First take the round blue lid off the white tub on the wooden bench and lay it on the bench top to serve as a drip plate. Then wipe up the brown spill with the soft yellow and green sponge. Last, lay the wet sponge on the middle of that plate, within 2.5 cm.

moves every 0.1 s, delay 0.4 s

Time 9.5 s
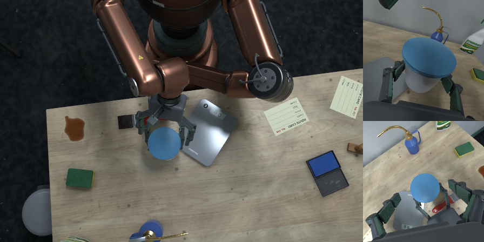C579 R487737285488587453403500524138e448682390 L486767282503548412400500496097e562700318

R498515497
R498522495
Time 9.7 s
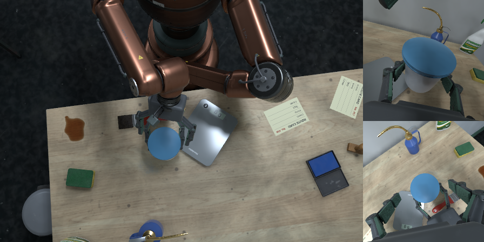C579 R487737285488587453403500524138e448682390 L486767282503548412400500496097e562700318

R498526494
R498527494
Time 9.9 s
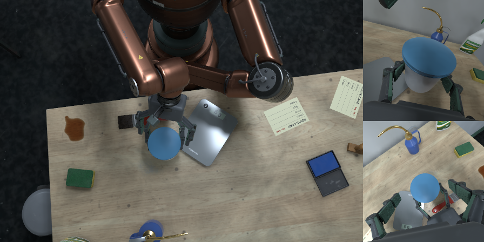C579 R487737285488587453403500524138e448682390 L486767282503548412400500496097e562700318

R498522495
R498516496
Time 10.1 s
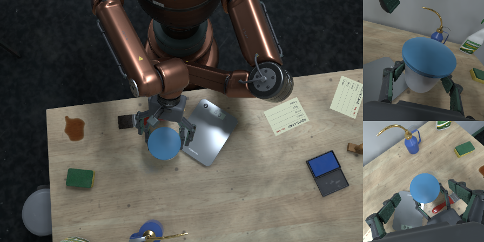C579 R487739284488587453403500524138e448684389 L486767282503548412400500496097e562700318

R499509498
hold
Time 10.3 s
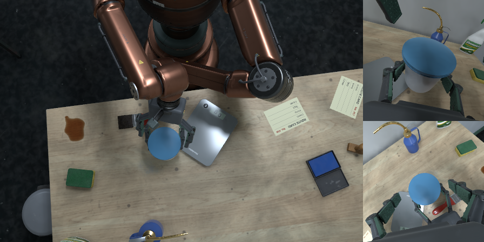C579 R486744283488587453403500524138e448687389 L486767282503548412400500496097e562700318

hold
R500500501500500500462
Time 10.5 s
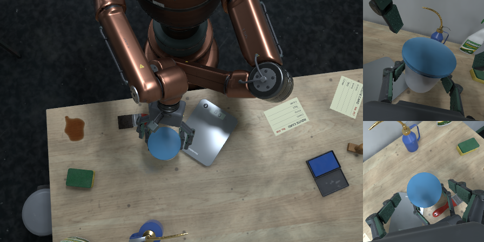C579 R486747283488587453403500524138e449688388 L486767282503548412400500496097e562700318

hold
hold
